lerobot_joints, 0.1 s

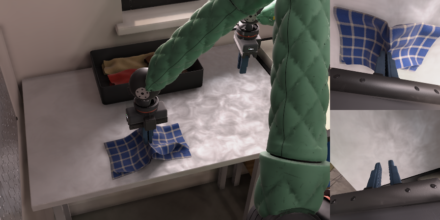R joints 105 12 -94 89 -76 89 -14, 746 167 142, 0 0 -100, 100 3 0, 18. L joints 144 -10 139 129 52 39 -65, 534 492 51, 0 0 -100, 20 -98 0, 3. Torso joints 550. Camera -356 519 943, 75 -7 -66, -9 -100 0
{"right_j1.pos": 104.6, "right_j2.pos": 11.6, "right_j3.pos": -93.6, "right_j4.pos": 89.5, "right_j5.pos": -76.0, "right_j6.pos": 89.3, "right_j7.pos": -14.3, "right_grip.pos": 16, "left_j1.pos": 143.8, "left_j2.pos": -9.9, "left_j3.pos": 138.7, "left_j4.pos": 128.8, "left_j5.pos": 52.2, "left_j6.pos": 39.2, "left_j7.pos": -64.5, "left_grip.pos": 3, "t1.pos": 550.3}

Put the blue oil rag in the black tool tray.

{"right_j1.pos": 104.6, "right_j2.pos": 11.5, "right_j3.pos": -93.6, "right_j4.pos": 89.4, "right_j5.pos": -76.1, "right_j6.pos": 89.3, "right_j7.pos": -14.3, "right_grip.pos": 16, "left_j1.pos": 145.0, "left_j2.pos": -11.8, "left_j3.pos": 136.8, "left_j4.pos": 127.8, "left_j5.pos": 49.9, "left_j6.pos": 42.9, "left_j7.pos": -62.6, "left_grip.pos": 1, "t1.pos": 550.3}
